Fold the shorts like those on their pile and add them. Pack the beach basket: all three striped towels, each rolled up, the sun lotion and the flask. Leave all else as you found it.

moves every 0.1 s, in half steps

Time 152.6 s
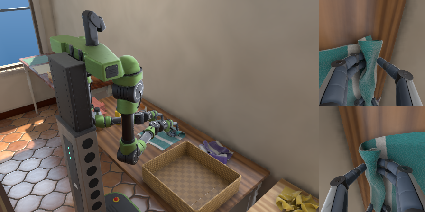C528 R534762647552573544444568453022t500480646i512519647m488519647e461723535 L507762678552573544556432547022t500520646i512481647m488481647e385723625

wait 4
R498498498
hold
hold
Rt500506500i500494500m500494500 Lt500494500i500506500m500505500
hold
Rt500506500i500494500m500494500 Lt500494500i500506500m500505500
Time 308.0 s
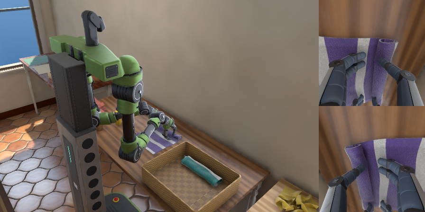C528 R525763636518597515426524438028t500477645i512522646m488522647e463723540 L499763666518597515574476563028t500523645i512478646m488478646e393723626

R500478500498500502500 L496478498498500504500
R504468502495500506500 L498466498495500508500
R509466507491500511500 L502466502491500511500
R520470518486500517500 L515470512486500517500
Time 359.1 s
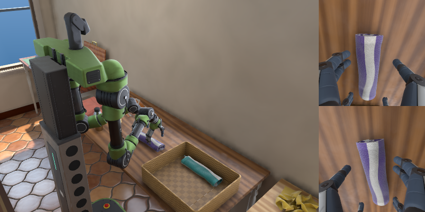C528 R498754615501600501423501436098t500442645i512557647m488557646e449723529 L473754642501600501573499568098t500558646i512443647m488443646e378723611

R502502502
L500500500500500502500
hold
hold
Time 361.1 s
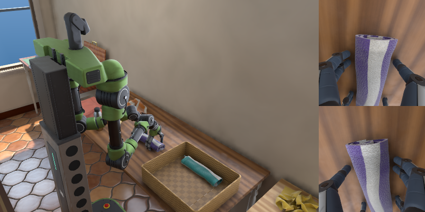C528 R497767615500600500423500436098t500442645i512557647m488557646e448723526 L471767640500600500569500572098t500558646i512443647m488443646e375723611

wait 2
Rt500509500i500492500m500491500 Lt500492500i500508500m500509500
Rt500512500i500488500m500487500 Lt500488500i500512500m500512500
Rt500512500i500488500m500487500 Lt500488500i500512500m500512500
Rt500512500i500488500m500487500 Lt500488500i500512500m500512500
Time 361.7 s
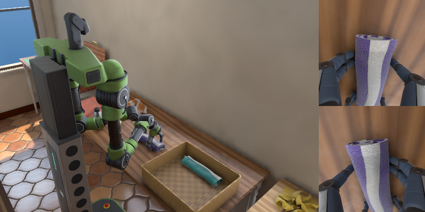C528 R497767615500600500423500436077t500452645i512547647m488546646e448723526 L471767640500600500569500572078t500548646i512453647m488454646e374723611

Rt500512500i500488500m500488500 Lt500488500i500512500m500512500
Rt500512500i500488500m500488500 Lt500488500i500512500m500512500
Rt500512500i500488500m500488500 Lt500488500i500512500m500512500
Rt500512500i500488500m500488500 Lt500488500i500512500m500512500
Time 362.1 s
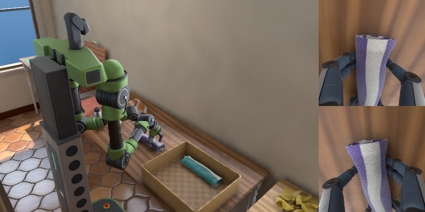C528 R497767615500600500423500436052t500465646i512535647m488534646e448723526 L471767640500600500569500572053t500536646i512465647m488466647e374723611

Rt500512500i500488500m500488500 Lt500488500i500512500m500512500
Rt500505500i500495500m500497500 Lt500494500i500504500m500504500
Rt500510497i500492498m500492498 Lt500490497i500508498m500508498
Rt500519492i500485495m500485495 Lt500481492i500515495m500515495
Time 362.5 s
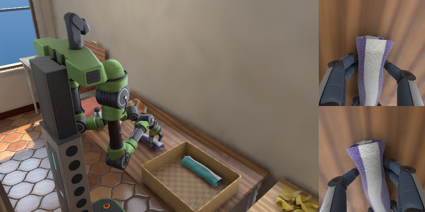C528 R497767615500600501423500436030t500476645i512524647m488524646e448723526 L471767640500600500569500572030t500523645i512476646m488477646e375723611

Rt500525489i500481493m500480493 Lt500476489i500520493m500520493
R500500498t500520492i500484495 Lt500481492
Ri500487496m500485495 Li500514496m500513496
Rt500513495m500486496 Lt500487495i500513496
Rt500512496i500489497m500487497 Lt500488496i500512497m500511497
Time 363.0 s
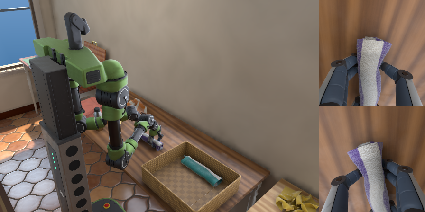C528 R497767615500600501423500436012t500487642i512516645m488516645e448723526 L471767640500600500569500572012t500513642i512484645m488485645e375723611

Rt500511496i500490497m500489497 Lt500489496i500510497m500510497
Rt500509497i500491498m500490497 Lt500491497i500509497m500509497
Rt500507498i500493498m500492497 Lt500492498i500508498m500507498
Rt500505499i500495499m500493498 Lt500494499i500506499m500506499
Rt500503500i500496499m500495499 Lt500495499i500505499m500505499
R500498498t500501501i500498500m500497500 L498498500t500498500i500504499m500504499
R498488498500500498500t500500501i500499500 L498488500t500499500i500503499m500503499
R498472498m500497499 L498472500502500498500t500500501i500502500m500502500
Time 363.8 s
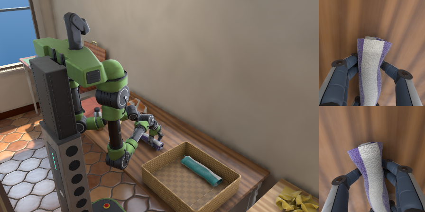C528 R497766615500600501423501436017t500484645i512517646m488518647e448723526 L471766640500600500569500572016t500516644i512483646m488483646e375723611

R498452498502502496500t500501500i500499500m500497499 L496450500504500496500t500500501i500501500m500501500
R498434496503504494500t500501500m500498499 L496432498505500494500m500501500
R497422492505504492500t500500501i500499500 L497422494507502495500t500499500
R495418487505506492500i500499500 L497420490507504495500
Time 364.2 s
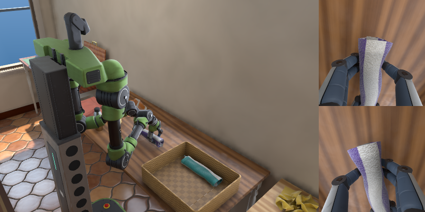C528 R497757615503600502422503437018t500483645i512518646m488518647e448723526 L471758640503600502569496572019t500518645i512482647m488482647e374723611

R498420480507506493500m500498500 L502420484507504493500i500501500m500501500
R499420474507506493500t500501499 L504420480507504493500t500499500
R500422466507506493500m500497500 L507422477507504493500
R500424462505506490500 L507424471507504493500
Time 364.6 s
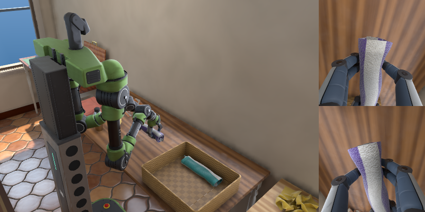C528 R497743611508600506420510440020t500481646i512518647m488518647e447723524 L472743637507600507571490570020t500519646i512482647m488482647e376723611

R498428458505508492500 L505426468507504493500
R497430455505508492500 L504428464507504495500
R495432453505510494500m500498499 L502432460507506495500
R495436451503510494500 L501436456
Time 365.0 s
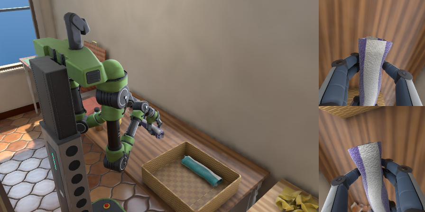C528 R497733605512599509419515444019t500481646i512518647m488518647e446723521 L473733632511599510572486568020t500519646i512482647m488482647e379723611

R495446455503508494500 L500444460504504496500
R496456461500506496500 L500456466502502496500
R497472476500504496500
L499488490500502498500
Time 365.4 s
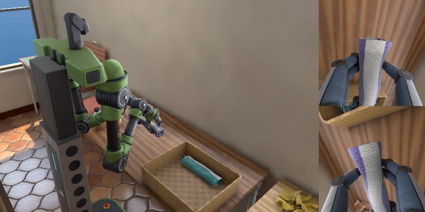C528 R496725598515598509417517447019t500481646i512518647m488518647e445723520 L473725626513598512573482566020t500519646i512482647m488482647e382723611

R498496496
L498498498
hold
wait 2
B500498500
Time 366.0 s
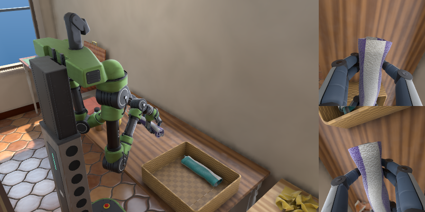C528 R497725598515598509417518448019t500481646i512518647m488518647e445723519 L473725626513598511573483566020t500519646i512482647m488482647e382723611

B500491500
B500480500
B500469500
B500459500
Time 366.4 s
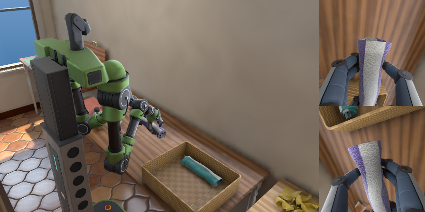C528 R500725593515598509417518448019t500481646i512518647m488518647e449723514 L477725621514598511573483566020t500519646i512482647m488482647e387723606

B500450500
B501443500
B501438500
B500434500
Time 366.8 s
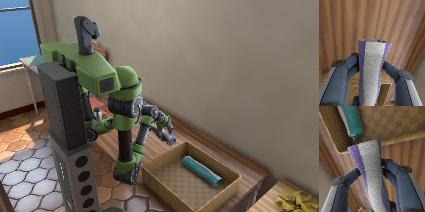C528 R516725575515598509417518448019t500481646i512518647m488518647e464723497 L492725603513598511573483566020t500519646i512482647m488482647e401723588

B500431500
B500430500
B501432500
B500435500
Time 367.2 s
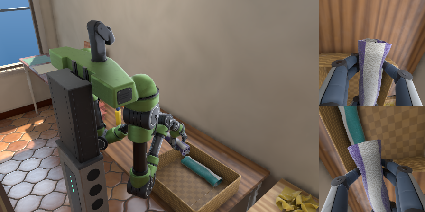C528 R534725553515598509417518448019t500481646i512518647m488518647e482723475 L511725581513598512573482566020t500519646i512482647m488482647e420723567

B501440500
R496498502500500500500 L496498504 B500445500
B500453500
B500462500
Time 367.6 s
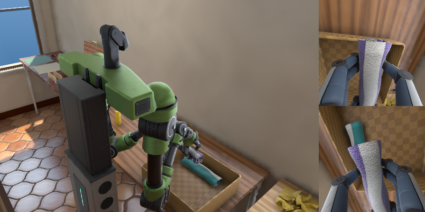C528 R549725536515598509417517448019t500481646i512518647m488518647e497723458 L526725564513598512573483566020t500519646i512482647m488482647e435723549

B500472500
B500483500
hold
hold
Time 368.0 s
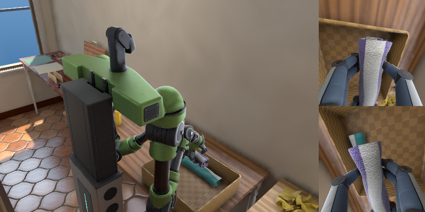C528 R555725529515598509417517448019t500481646i512518647m488518647e502723452 L531725557513598512573483566020t500519646i512482647m488482647e440723543

B500500500
hold
hold
hold
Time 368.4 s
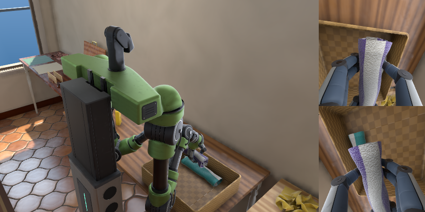C528 R554725530515598509417517448019t500481646i512518647m488518647e502723452 L530725558513598511573483566020t500519646i512482647m488482647e440723543

hold
R501506490 L501506490
R506516481 L506516481
R514532467 L514532467
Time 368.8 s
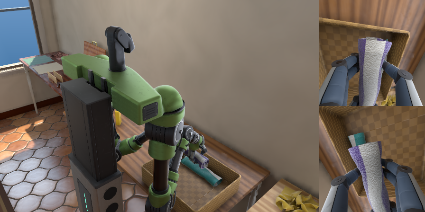C528 R555726529515598509417517448019t500481646i512518647m488518647e501722450 L531726557513598511573483566020t500519646i512482647m488482647e440723543

R518546460 L518544462
R518556464 L518556464
R515562473 L513562473
R510568483 L508568483
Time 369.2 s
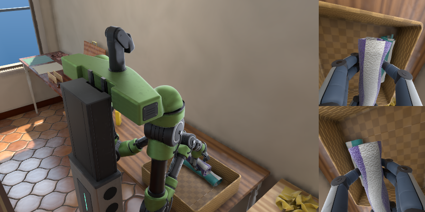C528 R558734523515599509417517448019t500481646i512518647m488518647e496721443 L534734551513598512573483566020t500519646i512482647m488482647e439723543

R505572488 L505572490
R503576492 L503576494
R503578492 L503578494
R503578494 L500578496
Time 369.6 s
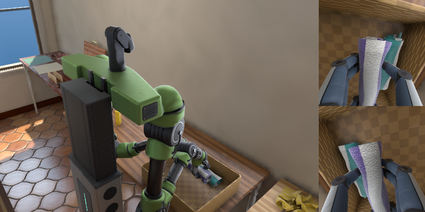C528 R559746522515599509417517448019t500481646i512518647m488518647e492720438 L535746550513598511573483566020t500519646i512482647m488482647e435723543

R502578498 L500578498
R506576503502500498500 L504576504502500498500
R509570509502500496500 L509570509502500496500
R517552514503500494500 L516554516502500496500
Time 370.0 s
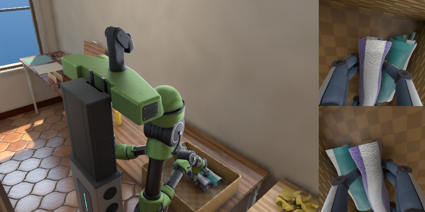C528 R560757522515598509417518448019t500481646i512518647m488518647e491719435 L536757550513598512573482566020t500519646i512482647m488482647e432723544

R520534518503500494500 L520534518503500494500
R517516514 L514516516
L507506509
hold
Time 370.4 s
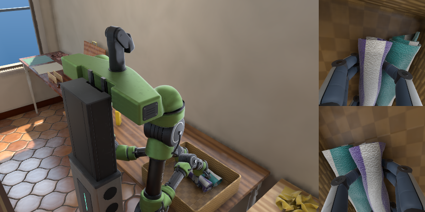C528 R563763525517598511417520448019t500481646i512518647m488518647e492719437 L539763553516598513573480566020t500519646i512482647m488482647e433723543

hold
hold
R502500502 L502500502
R505500507 L506500505502500500500
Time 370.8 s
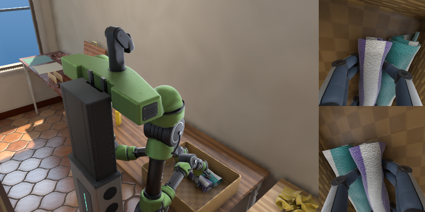C528 R563763525518598511417520448019t500481646i512518647m488518647e492719437 L539763553516598513573479565020t500519646i512482647m488482647e433723543

R513500511500500498500 L511500511
R517498514 L515498514
R518498516502500498500 L518498516500500498500
R520498516 L520498518
